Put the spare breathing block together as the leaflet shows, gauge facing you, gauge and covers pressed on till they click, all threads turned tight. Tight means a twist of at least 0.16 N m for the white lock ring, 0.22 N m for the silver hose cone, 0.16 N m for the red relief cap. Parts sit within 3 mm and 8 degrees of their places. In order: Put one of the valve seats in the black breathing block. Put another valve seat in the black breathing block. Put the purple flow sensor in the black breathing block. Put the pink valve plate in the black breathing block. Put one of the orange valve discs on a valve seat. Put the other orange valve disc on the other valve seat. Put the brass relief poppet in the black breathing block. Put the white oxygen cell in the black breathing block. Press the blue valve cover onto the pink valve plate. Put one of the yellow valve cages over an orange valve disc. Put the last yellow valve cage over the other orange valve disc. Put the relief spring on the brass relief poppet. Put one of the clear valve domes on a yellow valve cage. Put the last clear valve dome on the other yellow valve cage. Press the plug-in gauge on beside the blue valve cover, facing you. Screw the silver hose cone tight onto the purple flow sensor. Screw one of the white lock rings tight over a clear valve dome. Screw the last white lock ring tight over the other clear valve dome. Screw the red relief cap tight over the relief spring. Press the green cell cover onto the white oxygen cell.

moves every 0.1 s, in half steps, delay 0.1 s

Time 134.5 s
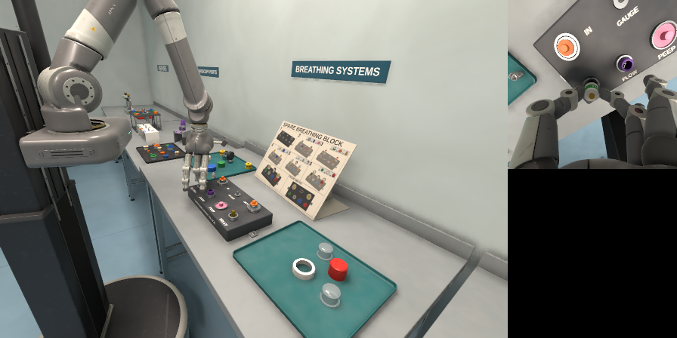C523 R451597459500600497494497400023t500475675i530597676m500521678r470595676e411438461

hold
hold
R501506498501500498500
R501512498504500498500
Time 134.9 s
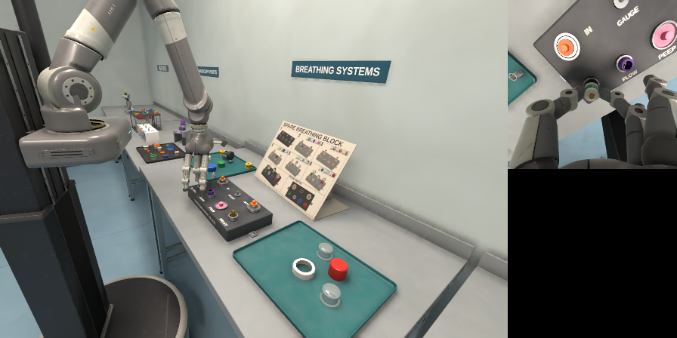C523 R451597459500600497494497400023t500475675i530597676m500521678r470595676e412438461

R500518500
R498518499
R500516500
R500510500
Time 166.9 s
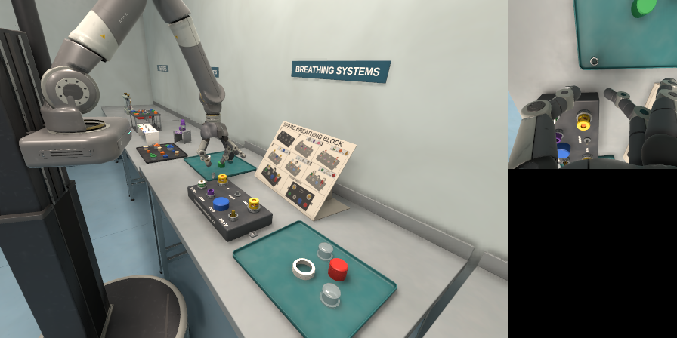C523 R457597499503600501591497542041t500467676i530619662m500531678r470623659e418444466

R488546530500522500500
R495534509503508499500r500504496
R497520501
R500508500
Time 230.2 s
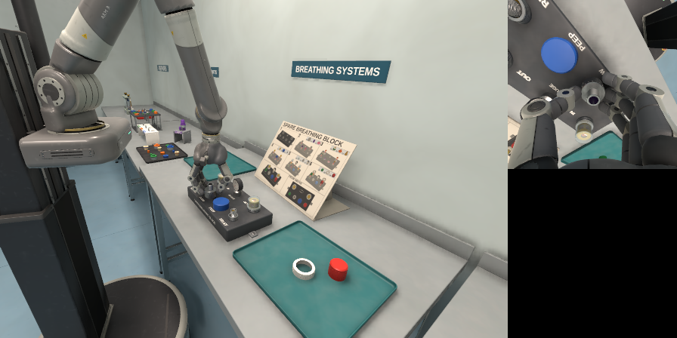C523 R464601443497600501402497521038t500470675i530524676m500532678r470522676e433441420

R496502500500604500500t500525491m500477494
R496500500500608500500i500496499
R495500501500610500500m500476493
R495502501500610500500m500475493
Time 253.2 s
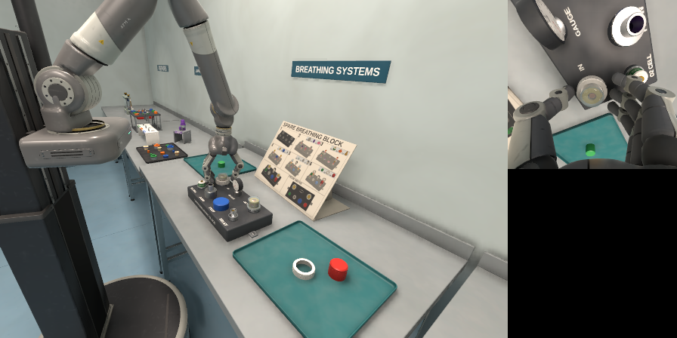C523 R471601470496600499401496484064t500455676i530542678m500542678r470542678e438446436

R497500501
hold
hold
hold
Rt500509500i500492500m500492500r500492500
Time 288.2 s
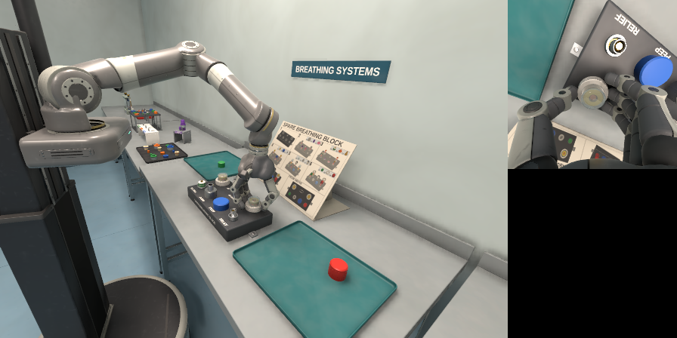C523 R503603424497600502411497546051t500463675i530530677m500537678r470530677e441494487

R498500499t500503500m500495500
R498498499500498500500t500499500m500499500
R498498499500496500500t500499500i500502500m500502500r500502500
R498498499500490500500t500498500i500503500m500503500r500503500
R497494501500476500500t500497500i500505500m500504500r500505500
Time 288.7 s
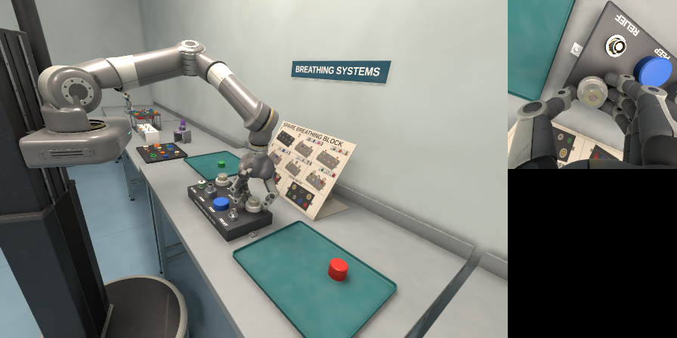C523 R503602424497600502410497544054t500461676i530530677m500538679r470530677e441493487

R497492501500458500500t500493500i500510501m500506500r500510501
R499496502500436500500t500493500i500510501m500503500r500509501
R500498500500418500500r500507500
R501498498500402500500t500499500e500462479
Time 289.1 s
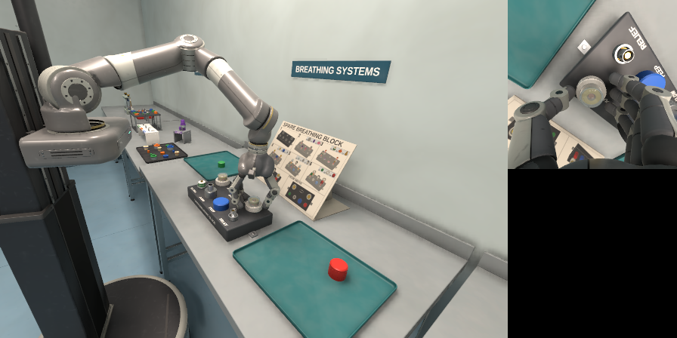C523 R502601424497600501401497513064t500456676i530539678m500543679r470539678e441488485

R501500498500392500500t500501500r500502500
R500500500500388500500
R500498500500388500500
R500498500500388500500
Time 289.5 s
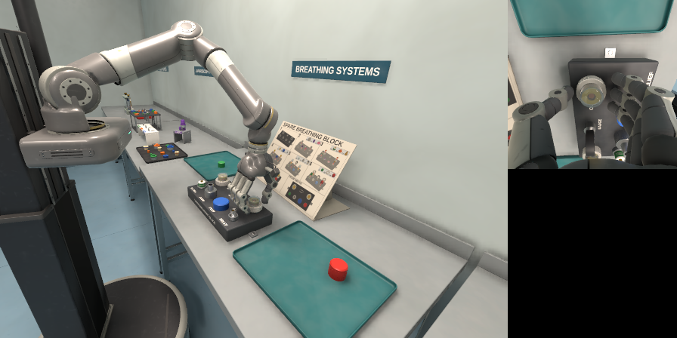C523 R503601424497600498422497438065t500454676i530542678m500543679r470542678e441479479

R500500500500388500500
R500500500500388500500
R500500500500388500500
R500498500500388500500e503460451
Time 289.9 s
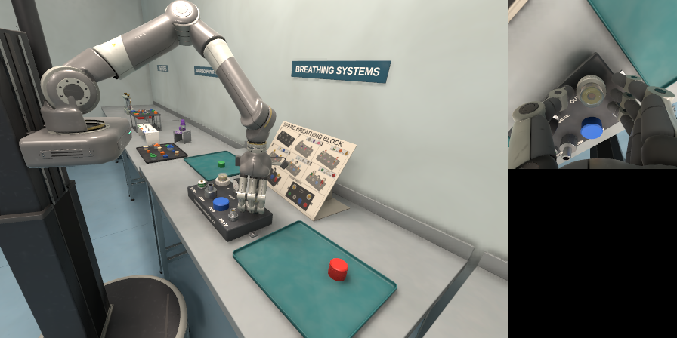C523 R503601424500600497497497400065t500455676i530542678m500543679r470542678e442468469

R500498500500388500500
R500500500500388500500
R500500500500388500500
R500500500500388500500
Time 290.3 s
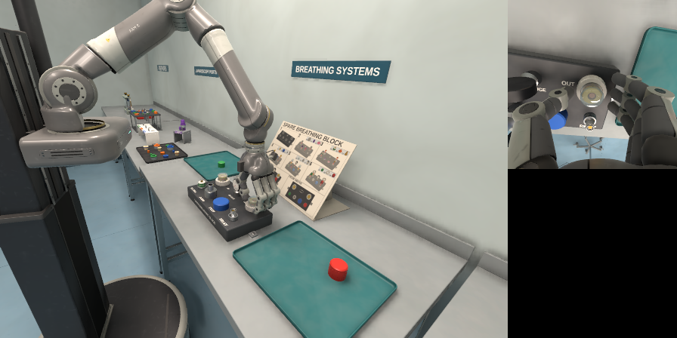C523 R503601424503600498574496433065t500455676i530542678m500543679r470542678e443459457

R500500500500388500500
R500498500500388500500
R500498500502388501500e505486443
R500500500502388501500
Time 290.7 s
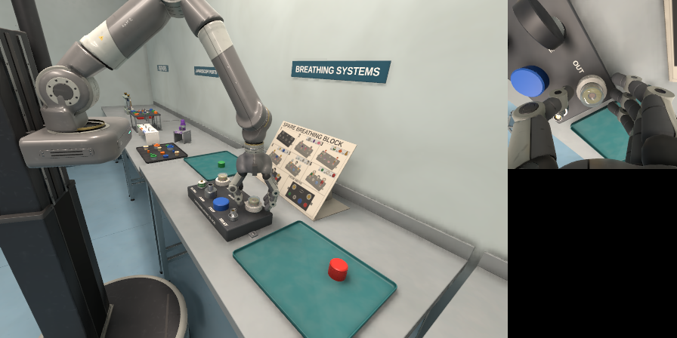C523 R503601424504600500599496514065t500455676i530542678m500543679r470542678e444453442

R499500502500388500500
R500500500500388500500
R500500500500388500500
R500500500500388500500
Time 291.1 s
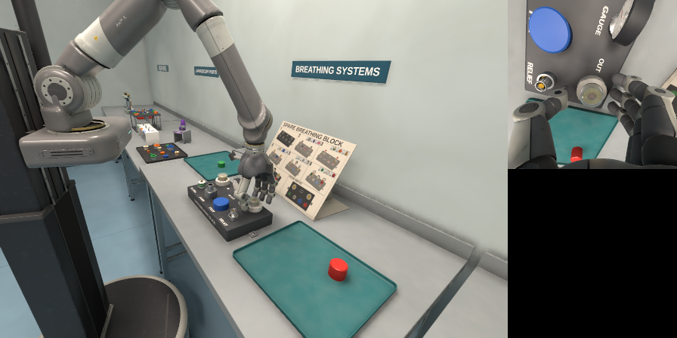C523 R503601424502600503544496590065t500455676i530542678m500543679r470542678e445452427

R500500500500388500500
R500500500500388500500e503504463
R500500500500388500500
R499500502500390500500
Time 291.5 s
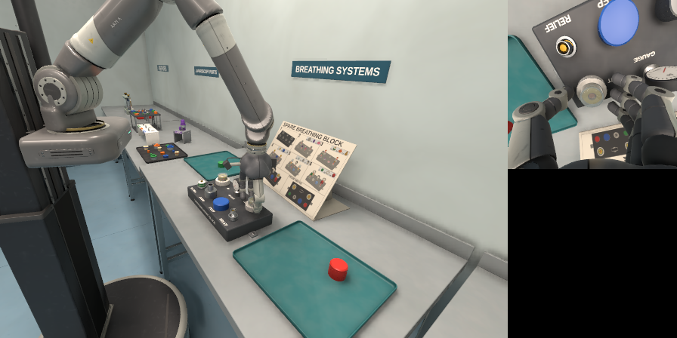C523 R503601424499600503470497595065t500455676i530542678m500543679r470542678e446452420

R498500499500392500500
R498500499500408500500
R500500500500430500500
R500500500500460500500
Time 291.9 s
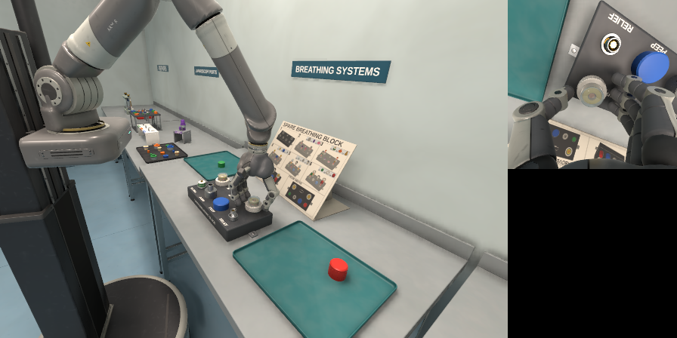C523 R502601424497600502410497544065t500455676i530542678m500543679r470542678e446453412

hold
R500500500
hold
Rt500504500i500495500m500495500r500496500
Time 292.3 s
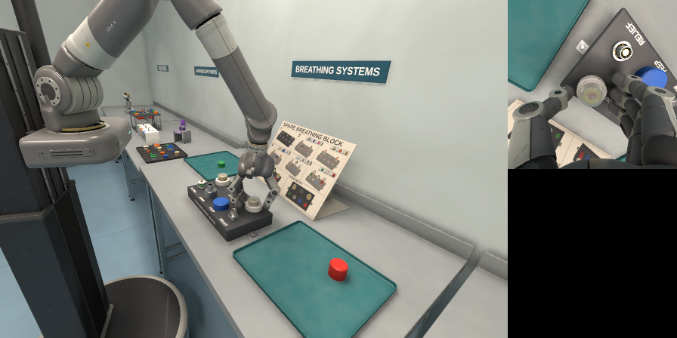C523 R502601424497600501404497528065t500455676i530542678m500543679r470542678e446454410

R500502500t500512500i500488500m500487500r500488500
R500506500t500512500i500488500m500487499r500488500
R500508500t500508500i500487500m500487499r500488500
R498508499500502500500t500502499i500500499m500497499r500501500
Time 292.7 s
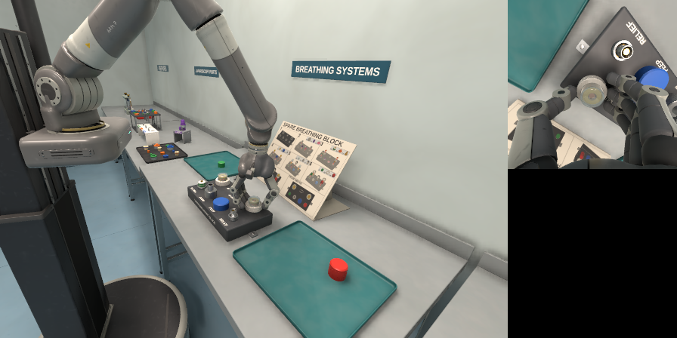C523 R503602424497600501404497528052t500461676i530531678m500536679r470532678e447454410

R498508499500518500500t500507498i500500499m500494498r500501499
R500506500499536502500t500513497i500499499m500491498r500499499
R500504500501558503500t500514497i500497499m500490498
R498504499502578501500t500514497i500496499m500488498r500496499
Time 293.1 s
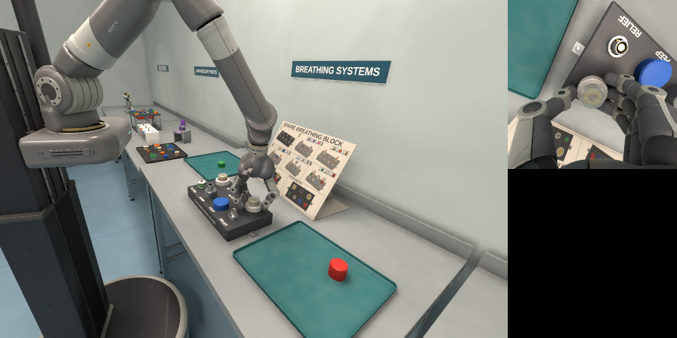C523 R503602424497600501411497546052t500462675i530529677m500537678r470530677e447454411

R498504499500596500500i500497499m500487498r500497499
R498504499500608500500
R496504500500612500500m500485498
R496504500500614500500
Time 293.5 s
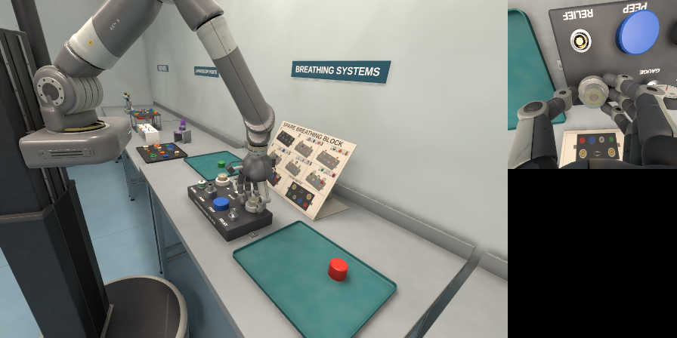C523 R503602423499600504465496594051t500464675i530526676m500538679r470527676e447453416

R497504501499614502500
R497504501499612502500
R496504502500614500500e497502558
R496504502500614500500
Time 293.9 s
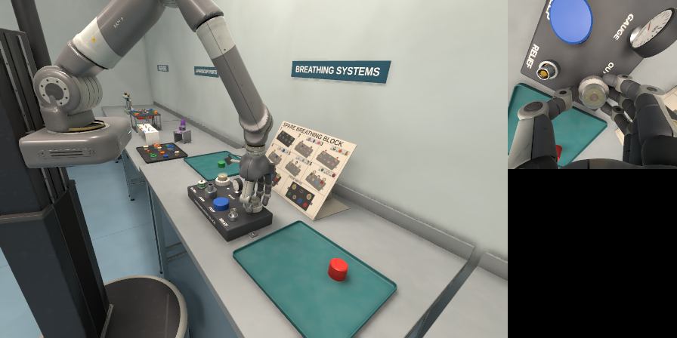C523 R502602423502600503558496582051t500464675i530526676m500539679r470527676e445452429

R498504503500614500500
R499504502500614500500
R499504502499612502500
R501504503499612502500
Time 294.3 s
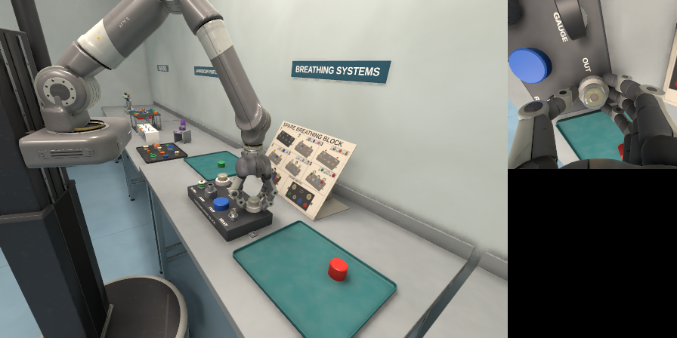C523 R502603424504600501598496520051t500464675i530526676m500539679r470527676e444453438

R501504503499612502500
R502504501500614500500e496530576
R502504501498614499500
R502504501497612501500
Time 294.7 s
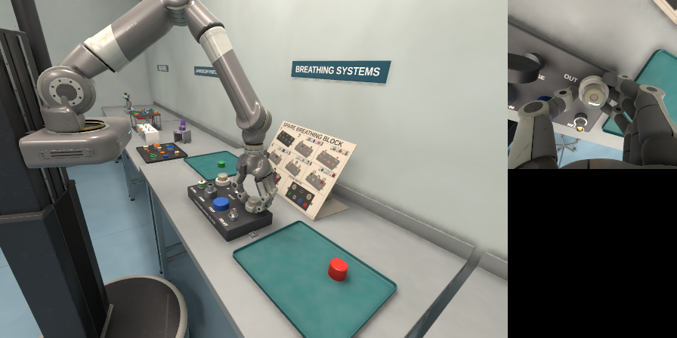C523 R502603424503600498579497439051t500464675i530526676m500538679r470527676e443457452

R503504499500612500500
R503504499500614500500
R504504498500614500500
R502504497500614500500
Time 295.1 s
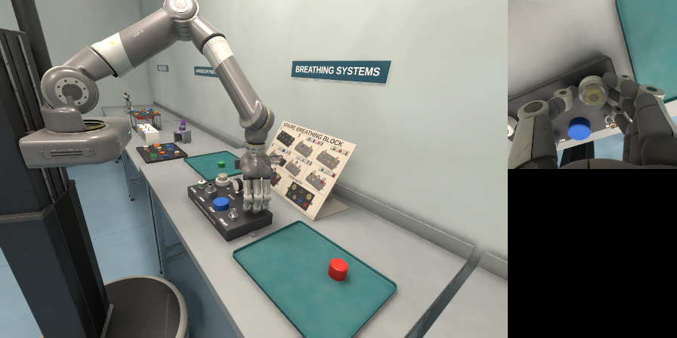C523 R503603425500600496495496400051t500464675i530526676m500538679r470527676e442468469

R502504497500614500500
R502504497500612500500
R500504496500612500500
R500504496500614500500
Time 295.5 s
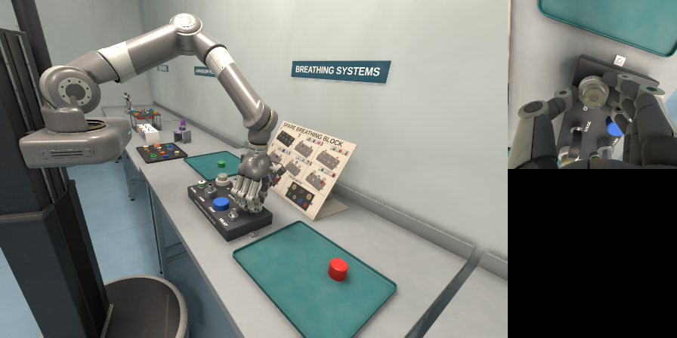C523 R503603425498600498429496430051t500464675i530526676m500538679r470527676e442476476

R499504495500614500500e502556533
R499504495500610500500
R499504495500596500500
R498504496500578500500
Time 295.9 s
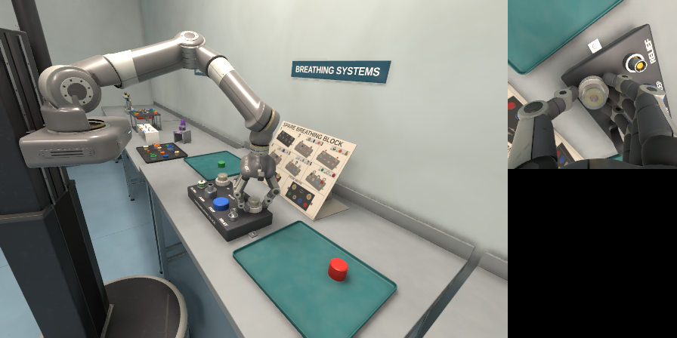C523 R503603424496600500400496506051t500464675i530526676m500538679r470527676e442487483

R498504499500560500500t500512498i500498500m500483497r500498500
R498504499500544500500
R498502499500524500500
hold
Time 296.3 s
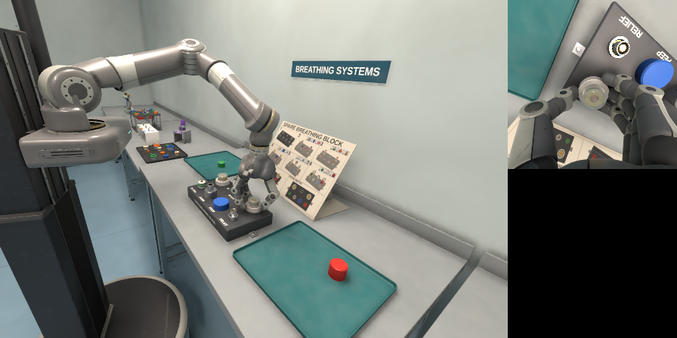C523 R503603424497600501410496543050t500465675i530524676m500538679r470526676e442493486

hold
R497504501t500509498m500487497
Rt500503499m500496499
R498506499t500499500i500501500m500501500r500501500
Rt500498500i500503500m500502500r500503500
Rt500497500i500504500m500503500r500504500
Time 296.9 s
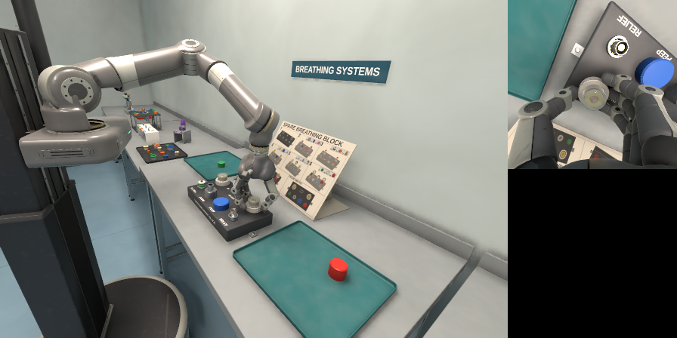C523 R503603424497600501410496544053t500463676i530524676m500539679r470526676e442493486

R499500502t500496500i500505500m500504500r500505500
R499482502t500491500i500514501m500507500r500512501
R502462497501498498500i500514501m500503499r500512501
R513442485500480500500t500496500i500511501m500500499
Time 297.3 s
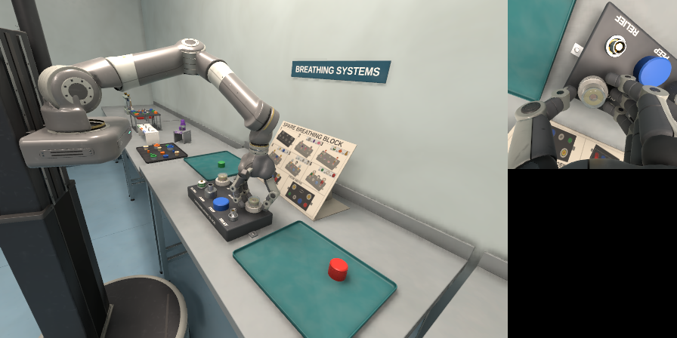C523 R503599423497600502410497544066t500456676i530537677m500545679r470537677e441490486

R529430470500458500500i500506501r500505501
R545442454500436500500m500498500
R553464443500420500500
R558480439500412500500
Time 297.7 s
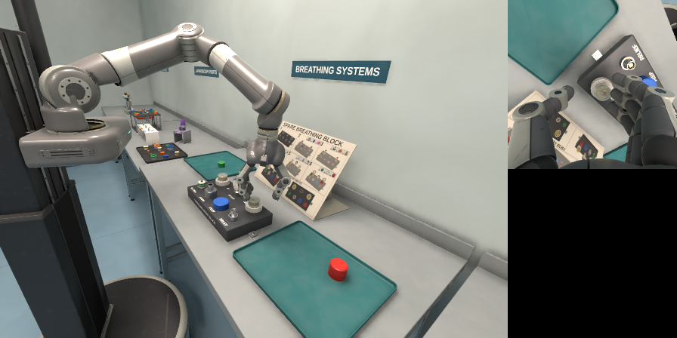C523 R510588416497600500400497508065t500455676i530542678m500543678r470542678e444482478

R561488438500412500500
R558496439500412500500e539494423
R558500439500412500500e536500426
R557504441501414498500e535504423
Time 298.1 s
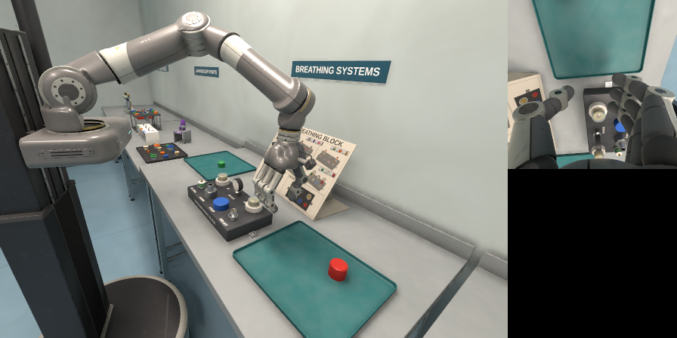C523 R523586402496600498418496443064t500455676i530542678m500542678r470542678e453477461

R558506439501412498500
R558512439499412497500
R558514439499412497500
R557518441501412498500
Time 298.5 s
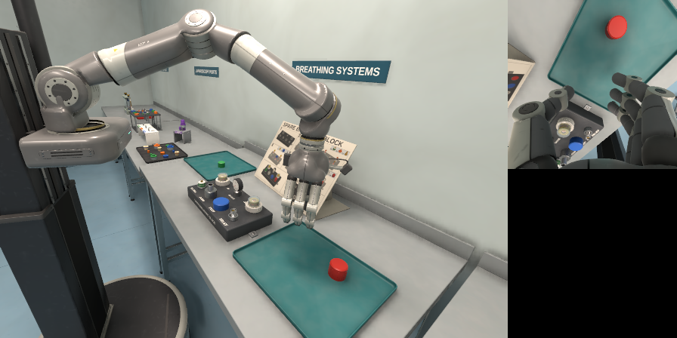C523 R537588389499600497472496404064t500455676i530542678m500542678r470542678e461479443

R557522441501414498500
R558528439501414498500
R557532441501414498500
R551540446499422497500
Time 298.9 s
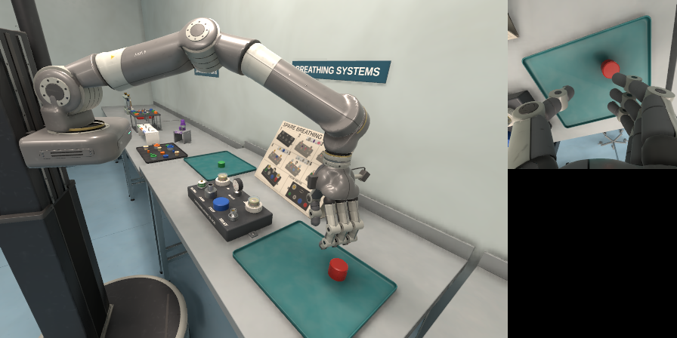C523 R550593375501600497538497407064t500455676i530542678m500542678r470542678e467488423

R544548456499434497500
R526544475500458500500
R509536492501482498500
R503522502
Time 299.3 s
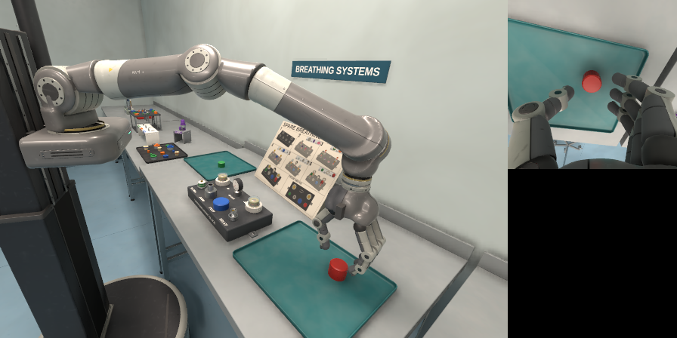C523 R558602367502600498572497431064t500455676i530542678m500542678r470542678e470504407

R501510503
hold
hold
hold
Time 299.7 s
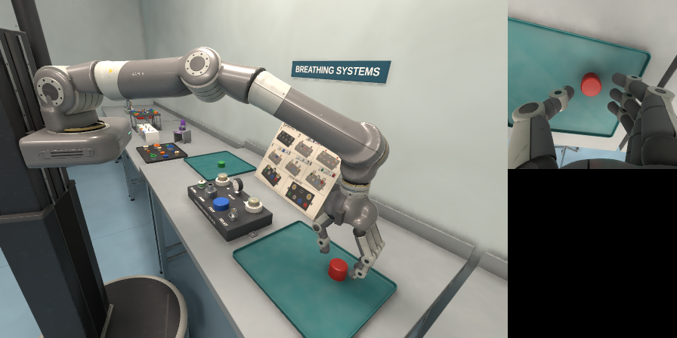C523 R558604367503600498572496431064t500455676i530542678m500542678r470542678e470505407

hold
hold
R500508500t500505500i500495500m500495500r500495500
R500516500
R498524499
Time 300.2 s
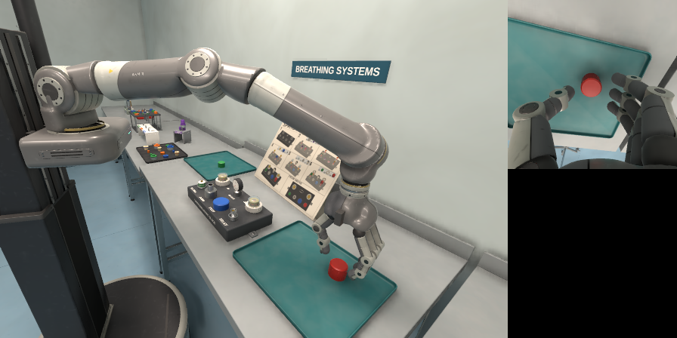C523 R558605367503600498572496431060t500457676i530540678m500540678r470540678e470505407

R500528500i500499500m500499500
R500524500t500506499i500496499m500496499r500496499
R500516500t500502500i500498500m500498500r500498500
Rt500506499i500496499m500496499r500496499
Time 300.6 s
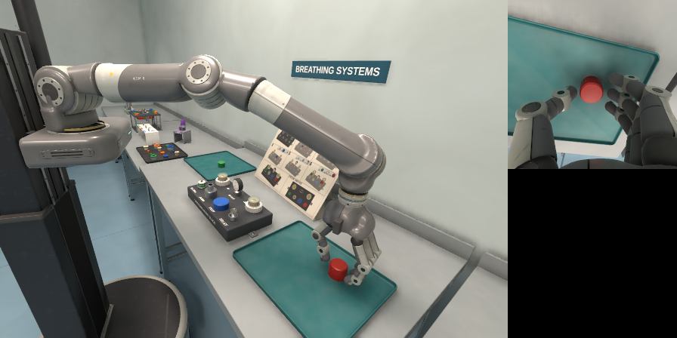C523 R558610367503600498572497431052t500461675i530536678m500537678r470536678e470509406

Rt500499500i500501500m500501500r500501500
hold
Rt500497501
Rt500503501i500496501m500496501r500496501
R500502500t500511500i500489500m500489500r500489500
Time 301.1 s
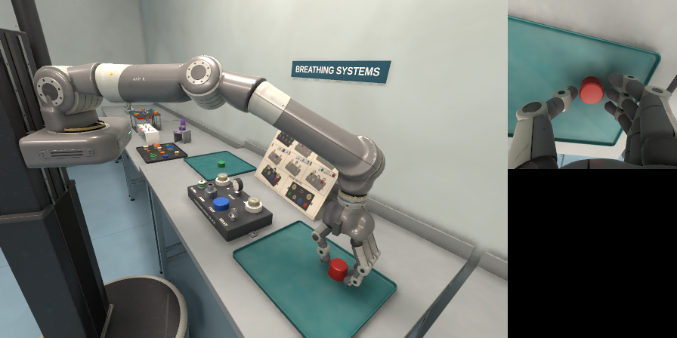C523 R558611367503600498572496431052t500461675i530536678m500537678r470536678e470510406

Rt500512500i500488500m500488500r500488500
Rt500512500i500489500m500489500r500489500
Rt500503499i500501500m500498499r500500499
Rt500507497i500501499m500495498r500501499
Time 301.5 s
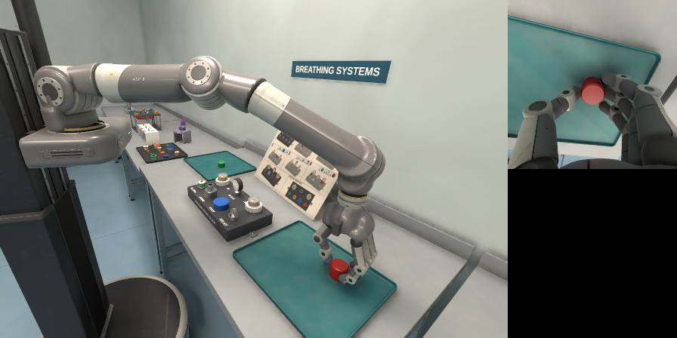C523 R558611367503600498572496431038t500469677i530524678m500531679r470524678e470510406

Rt500511495i500499498m500492496r500500498
Rt500510496m500491497r500498499
R500498500t500511497i500495499m500487497r500495499
R499484502m500485497
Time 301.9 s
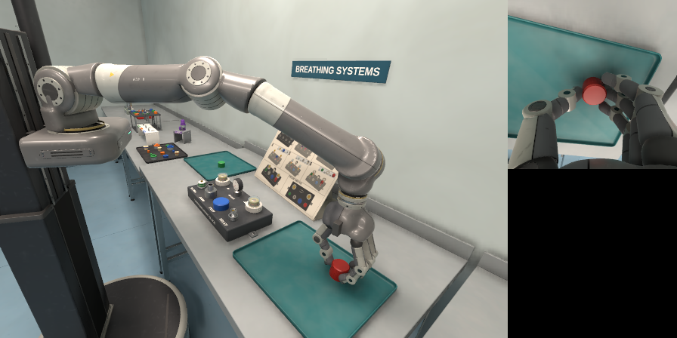C523 R558611367503600498572496431038t500472674i530524676m500533678r470524676e470510406

R496466502500496500500t500509498
R481446512500476500500
R464434523499454502500t500509498i500499500m500484497r500499500
R447440532499438502500e474388541
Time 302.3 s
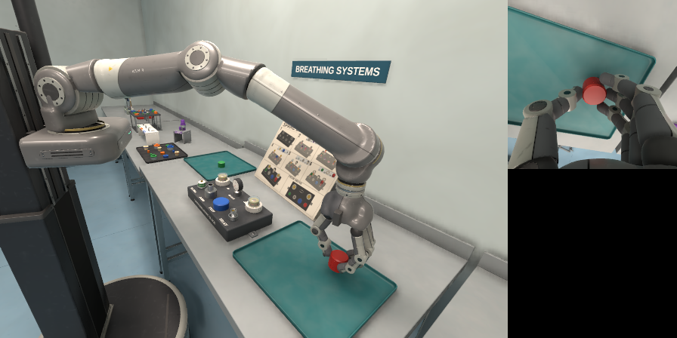C523 R555603369503600498580496441037t500472675i530520676m500533679r470520676e469502408

R437454538500428500500e468392535
R433464540499422502500t500511497i500499500m500484496r500499500
R433470540499420502500
R435476541501420503500
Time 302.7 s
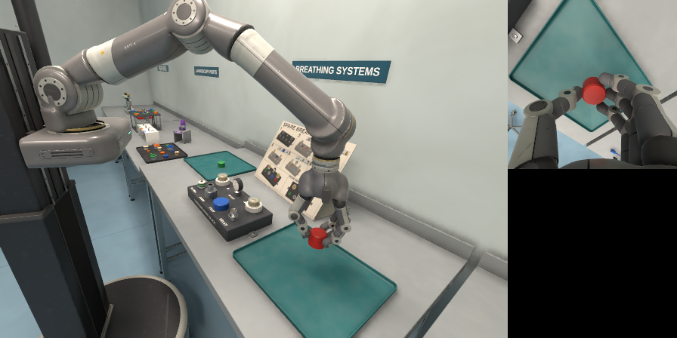C523 R541593377505600499600495493037t500472675i530520676m500533679r470520676e462478415

R433480540501422503500
R434484538499422502500
R434484538499420502500
R435486541501420503500
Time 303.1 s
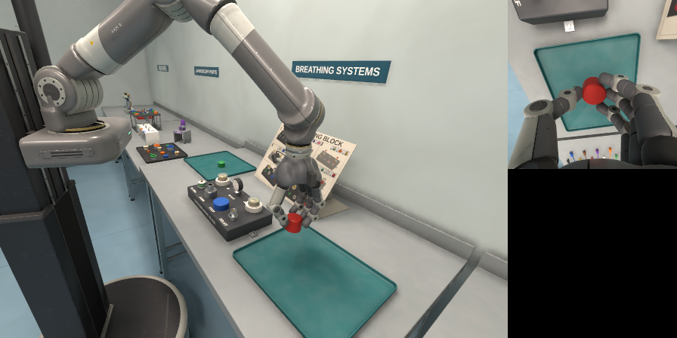C523 R525588387504600502582496558037t500472675i530519676m500533679r470519676e450458414

R434488538501422503500
R434492538501422503500
R435492541499422502500
R435494541500422500500
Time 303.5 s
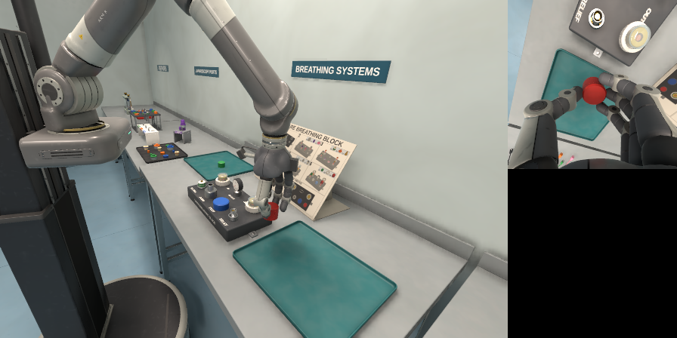C523 R512587395502600503541496591037t500472675i530519676m500533679r470519676e443450411

R436496539502422501500
R434498538501422503500
R434500538499422502500
R440502537499428502500e474478501
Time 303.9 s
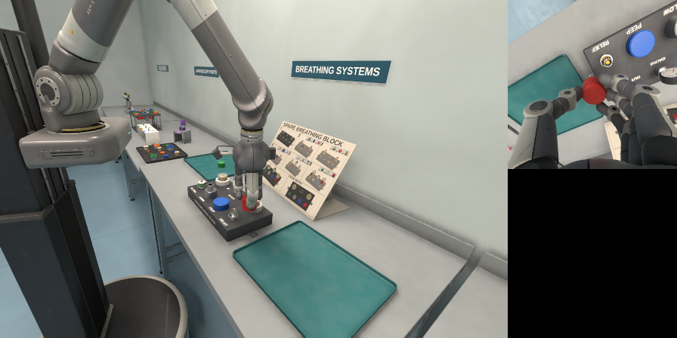C523 R497586403500600503481497598037t500472675i530519676m500533679r470519676e434443409

R446506534502436501500e480484502
R462514522502454501500e492494498
R480518511500476500500e502502497
R493514505499490502500
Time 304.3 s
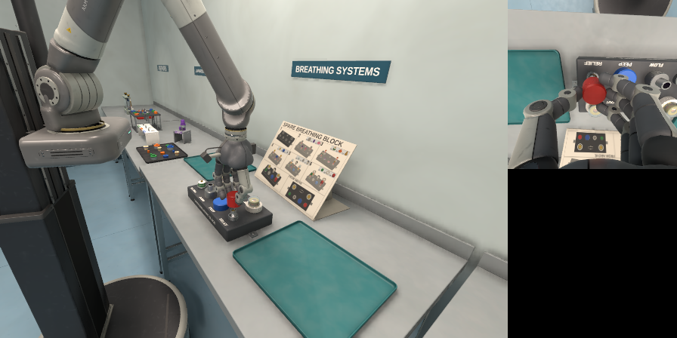C523 R487588409499600503443497582037t500472675i530519676m500533679r470519676e430439409

R498508503
hold
hold
R502502497503502502500t500510497m500483495
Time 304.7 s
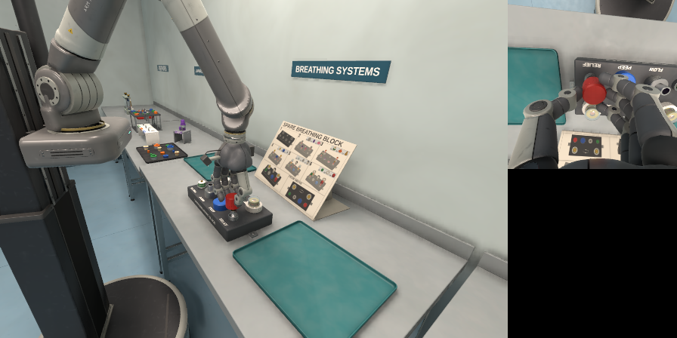C523 R486590410498600502440497580037t500472675i530519676m500533679r470519676e431440409

R504508493507500504500
R505512491505500503500
R503514495502500504500
R501516498
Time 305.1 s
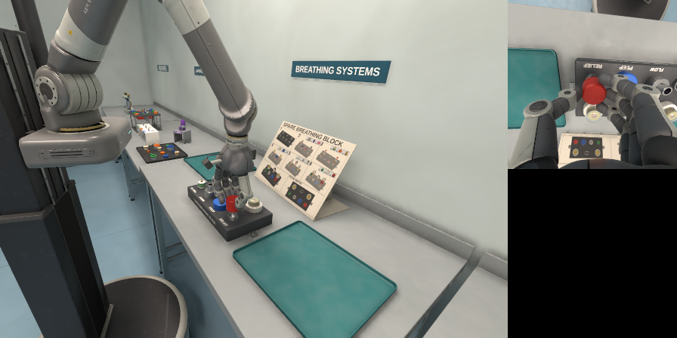C523 R487592409496600506441493580037t500472675i530519676m500532679r470519676e433442406

R500520500
R498522499
R500520500
R500516500
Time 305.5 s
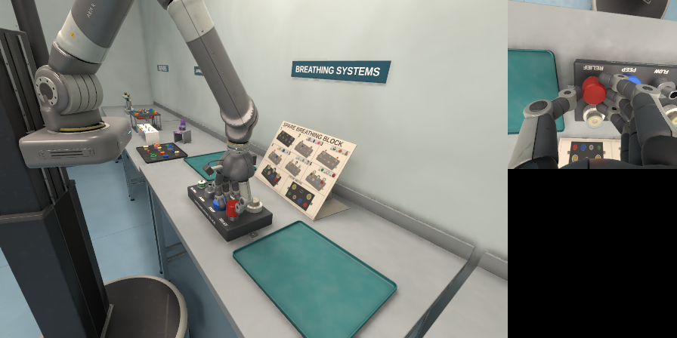C523 R487596409495600506441492580037t500472675i530519676m500532679r470519676e436444405

R500512500500504500500
R498506499501518498500
R498502499501536498500
R498500499500558500500
